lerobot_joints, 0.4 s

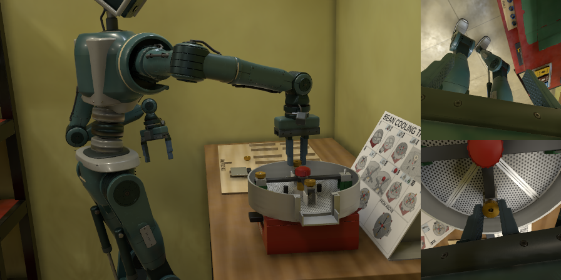R joints 65 102 -80 96 -87 76 106, 297 -583 177, -1 0 -100, -93 37 1, 25. L joints -22 14 -12 135 22 -105 50, 227 156 37, 0 -24 -97, 44 -87 22, 110. Torso joints 485. Base. Camera -527 -1516 549, 50 83 -24, 85 -52 -5
{"right_j1.pos": 65.4, "right_j2.pos": 101.6, "right_j3.pos": -80.3, "right_j4.pos": 96.5, "right_j5.pos": -86.8, "right_j6.pos": 75.8, "right_j7.pos": 106.3, "right_grip.pos": 22, "left_j1.pos": -22.1, "left_j2.pos": 14.1, "left_j3.pos": -12.2, "left_j4.pos": 135.3, "left_j5.pos": 22.1, "left_j6.pos": -105.0, "left_j7.pos": 49.9, "left_grip.pos": 100, "t1.pos": 485.3, "forward.pos": 0.0, "left.pos": 0.0, "turn_left.pos": 0.0}

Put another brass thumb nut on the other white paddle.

{"right_j1.pos": 63.5, "right_j2.pos": 101.5, "right_j3.pos": -78.8, "right_j4.pos": 96.3, "right_j5.pos": -86.5, "right_j6.pos": 75.8, "right_j7.pos": 141.4, "right_grip.pos": 13, "left_j1.pos": -22.1, "left_j2.pos": 14.1, "left_j3.pos": -12.2, "left_j4.pos": 135.3, "left_j5.pos": 22.1, "left_j6.pos": -105.0, "left_j7.pos": 49.9, "left_grip.pos": 100, "t1.pos": 485.4, "forward.pos": 0.0, "left.pos": 0.1, "turn_left.pos": 0.0}
